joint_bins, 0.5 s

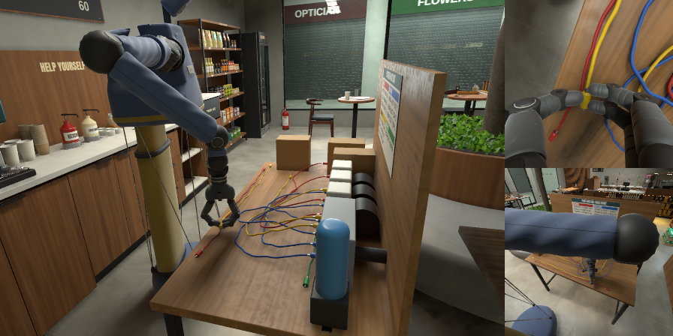R joints 40 94 -85 113 -48 -17 97, 357 -699 31, 0 -6 -100, 99 12 -1, 5, tips 0 -19 158, 15 8 159, -15 8 161. Torso joints 915. Base. Camera 543 -1743 637, -5 94 -34, 100 4 -5

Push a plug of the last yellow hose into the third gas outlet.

128 129 128 128 128 128 128 0 128 129 128 128 128 128 128 128 128 128 128 128 128
